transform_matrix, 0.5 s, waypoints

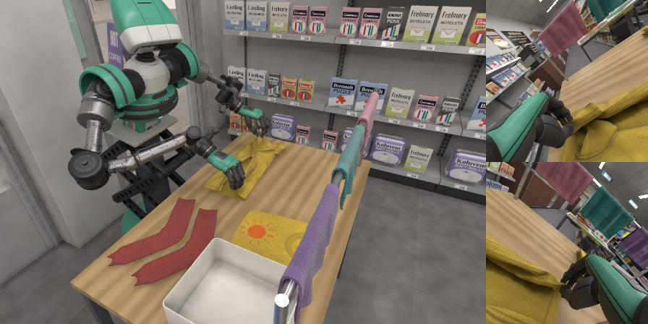R 551 -148 52, 29 0 -96, 96 0 29, 1, tips 16 41 122, 21 57 125, 4 57 125, -12 53 122, -27 55 109. L 501 152 90, 29 6 -96, -94 -19 -29, 1, tips 16 -42 122, 21 -58 124, 4 -58 124, -13 -55 121, -28 -57 109. Base. Camera 951 -848 666, -39 74 -55, 89 46 -2
right matrix: 0.004 0.958 0.287 0.551 1.000 -0.003 -0.004 -0.148 -0.003 0.287 -0.958 0.052; gripper: 0.001; thumb: 0.016 0.041 0.122; index: 0.021 0.057 0.125; middle: 0.004 0.057 0.125; ring: -0.012 0.053 0.122; little: -0.027 0.055 0.109
left matrix: 0.199 -0.937 0.287 0.501 -0.980 -0.191 0.058 0.152 0.000 -0.293 -0.956 0.090; gripper: 0.001; thumb: 0.016 -0.042 0.122; index: 0.021 -0.058 0.124; middle: 0.004 -0.058 0.124; ring: -0.013 -0.055 0.121; little: -0.028 -0.057 0.109
base: 0.000 0.000 0.000

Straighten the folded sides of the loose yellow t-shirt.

right matrix: 0.005 0.941 0.339 0.537 1.000 -0.003 -0.005 -0.148 -0.003 0.339 -0.941 0.034; gripper: 0.000; thumb: 0.016 0.047 0.121; index: 0.021 0.051 0.123; middle: 0.004 0.056 0.124; ring: -0.012 0.054 0.122
left matrix: 0.250 -0.924 0.289 0.474 -0.968 -0.238 0.074 0.151 0.001 -0.299 -0.954 0.056; thumb: 0.016 -0.045 0.121; index: 0.021 -0.055 0.123; ring: -0.013 -0.056 0.121; little: -0.028 -0.058 0.109
